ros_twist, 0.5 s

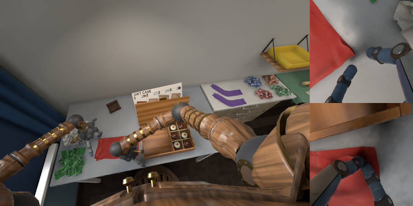R 345 103 26, 12 -21 -97, -47 85 -24, 0, tips 0 -7 181, 124 0 173, 0 12 180, -125 0 172. L 514 395 53, 0 0 -100, 2 100 0, 33, tips 0 26 179, 146 0 157, 0 -26 179, -146 0 157. Base. Camera 106 -10 1009, 55 -11 -83, -19 -98 0

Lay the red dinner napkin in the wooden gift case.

right_twist: {linear: {x: 0.000, y: 0.000, z: 0.000}, angular: {x: 0.00, y: 0.00, z: 0.00}}
right_gripper: {position: 0.022}
right_thumb: {thumb_x: 0.000, thumb_y: -0.021, thumb_z: -0.002}
right_index: {index_x: 0.026, index_y: 0.000, index_z: -0.022}
right_middle: {middle_x: 0.000, middle_y: 0.020, middle_z: 0.004}
right_ring: {ring_x: -0.020, ring_y: 0.000, ring_z: -0.016}
left_twist: {linear: {x: 0.000, y: 0.000, z: 0.000}, angular: {x: 0.00, y: 0.00, z: 0.00}}
left_gripper: {position: 0.033}
left_thumb: {thumb_x: 0.000, thumb_y: 0.000, thumb_z: 0.000}
left_index: {index_x: 0.000, index_y: 0.000, index_z: 0.000}
left_middle: {middle_x: 0.000, middle_y: 0.000, middle_z: 0.000}
left_ring: {ring_x: 0.000, ring_y: 0.000, ring_z: 0.000}
cmd_vel: {linear: {x: 0.000, y: 0.000}, angular: {z: 0.000}}
